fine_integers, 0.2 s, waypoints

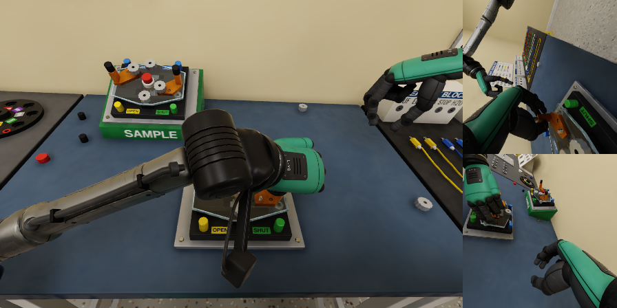R 431 -403 153, 0 1 -100, 76 65 1, 20, tips 15 29 125, 23 65 125, 7 64 125, -10 40 66, -21 39 59. L 389 -194 82, 56 -20 -80, 25 97 -7, 13, tips 15 -31 125, 24 -58 125, 6 -59 125, -10 -43 56, -22 -42 51. Base. Head -16 32. Camera 175 -24 380, 69 -23 -69, -26 -96 6
43132,-40295,15290,-13065,-28487,-161,2043,1503,2899,12469,2346,6459,12521,662,6425,12499,-968,4018,6596,-2100,3868,5948,38926,-19419,8191,2917,24934,-1869,1305,1466,-3081,12451,2408,-5841,12542,620,-5931,12531,-1037,-4315,5565,-2209,-4204,5088,0,0,0,-2728,5575

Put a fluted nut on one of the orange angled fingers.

43126,-40291,15286,-13066,-28488,-161,2120,1517,2903,12470,2344,6411,12521,660,6428,12496,-972,4027,6514,-2072,3865,5947,38890,-19413,8283,2965,25004,-1751,2219,1466,-2781,12451,2403,-6463,12570,620,-6451,12556,-1037,-4215,5965,-2209,-4104,5388,10,-15,1,-2755,5563
